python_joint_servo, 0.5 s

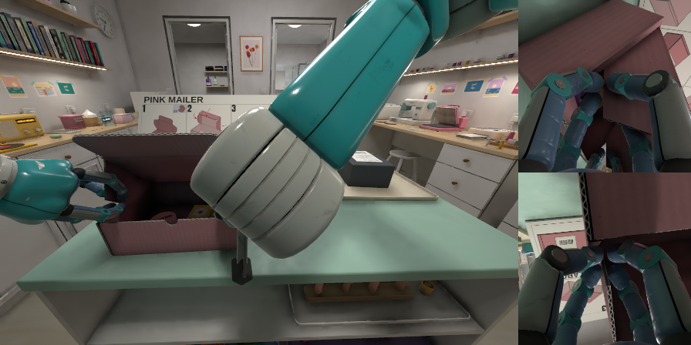R joints 93 22 -108 120 27 -92 96, 437 -44 93, 82 3 -57, 44 60 67, 11, tips 0 -11 123, 12 0 124, 0 13 122, -12 0 123. L joints 55 63 -72 125 -152 47 120, 476 164 93, 62 -41 -66, 76 54 37, 12, tips 0 12 122, 11 0 122, 0 -13 124, -12 0 123. Torso joints 458. Base. Head -14 24. Camera 166 -22 265, 89 -22 -41, -24 -97 0
right.servo_j([1.619, 0.378, -1.892, 2.093, 0.465, -1.609, 1.672])
right.gripper.move(0.011)
right.move_thumb(0.000, -0.011, 0.123)
right.move_index(0.012, 0.000, 0.124)
right.move_middle(0.000, 0.013, 0.122)
right.move_ring(-0.012, 0.000, 0.123)
left.servo_j([0.958, 1.107, -1.257, 2.184, -2.649, 0.821, 2.101])
left.gripper.move(0.012)
left.move_thumb(0.000, 0.012, 0.122)
left.move_index(0.011, 0.000, 0.122)
left.move_middle(0.000, -0.013, 0.124)
left.move_ring(-0.012, 0.000, 0.123)
torso.move(0.458)
base.move(0.000, 0.000, 0.000)
head.move(-0.241, 0.421)

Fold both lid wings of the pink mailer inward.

right.servo_j([1.624, 0.377, -1.880, 2.125, 0.476, -1.640, 1.678])
right.gripper.move(0.022)
right.move_thumb(0.000, -0.021, 0.124)
right.move_index(0.017, 0.000, 0.123)
right.move_middle(0.000, 0.016, 0.123)
right.move_ring(-0.016, 0.000, 0.123)
left.servo_j([0.954, 1.131, -1.249, 2.217, -2.644, 0.828, 2.105])
left.gripper.move(0.014)
left.move_index(0.017, 0.000, 0.123)
left.move_middle(0.000, -0.015, 0.123)
left.move_ring(-0.014, 0.000, 0.122)
